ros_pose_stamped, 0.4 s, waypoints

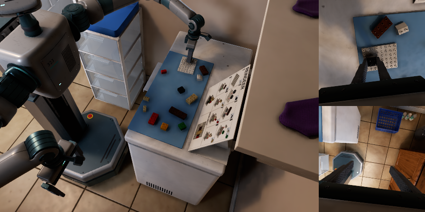R 395 -406 1082, 0 0 -100, 0 -100 0, 128. L 609 500 892, -1 0 -100, 3 -100 0, 30. Base. Camera 768 -540 1927, -17 52 -84, 94 34 1
right_pose: {position: {x: 0.3952, y: -0.4064, z: 1.0823}, orientation: {x: 1.000, y: 0.000, z: -0.002, w: 0.000}}
right_gripper: {position: 0.1280}
left_pose: {position: {x: 0.6088, y: 0.5003, z: 0.8924}, orientation: {x: 1.000, y: 0.015, z: -0.003, w: 0.002}}
left_gripper: {position: 0.0303}
base: {forward: 0.0000, left: 0.0000, turn_left: 0.000}

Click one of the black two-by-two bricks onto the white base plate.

right_pose: {position: {x: 0.3933, y: -0.4070, z: 1.0828}, orientation: {x: 1.000, y: 0.000, z: -0.001, w: 0.000}}
left_pose: {position: {x: 0.6075, y: 0.5005, z: 0.8887}, orientation: {x: 1.000, y: 0.014, z: -0.003, w: 0.001}}
left_gripper: {position: 0.0000}
base: {forward: 0.0000, left: 0.0002, turn_left: 0.000}
